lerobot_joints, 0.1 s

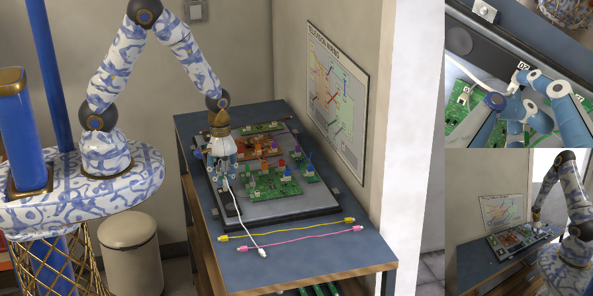R joints 14 24 5 130 -22 27 -78, 392 -92 67, -2 -14 -99, 2 99 -14, 18, tips 0 28 102, 11 -1 147, -11 -1 147. Torso joints 590. Base. Camera 105 -1632 1053, 16 86 -49, 97 -22 -6
{"j1.pos": 14.0, "j2.pos": 24.3, "j3.pos": 4.8, "j4.pos": 130.4, "j5.pos": -22.2, "j6.pos": 27.0, "j7.pos": -78.5, "grip.pos": 12, "thumb_x.pos": 0.0, "thumb_y.pos": 28.2, "thumb_z.pos": 101.9, "index_x.pos": 10.7, "index_y.pos": -1.1, "index_z.pos": 147.5, "middle_x.pos": -11.2, "middle_y.pos": -1.5, "middle_z.pos": 147.3, "t1.pos": 589.9, "forward.pos": 0.0, "left.pos": 0.0, "turn_left.pos": 0.0}

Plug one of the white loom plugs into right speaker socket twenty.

{"j1.pos": 27.2, "j2.pos": 25.6, "j3.pos": 13.3, "j4.pos": 128.6, "j5.pos": -12.5, "j6.pos": 28.3, "j7.pos": -92.8, "grip.pos": 2, "thumb_x.pos": 0.0, "thumb_y.pos": 28.5, "thumb_z.pos": 102.3, "index_x.pos": -2.1, "index_y.pos": -0.6, "index_z.pos": 142.6, "middle_x.pos": 1.3, "middle_y.pos": -1.3, "middle_z.pos": 142.7, "t1.pos": 589.8, "forward.pos": 0.0, "left.pos": 0.0, "turn_left.pos": 0.0}
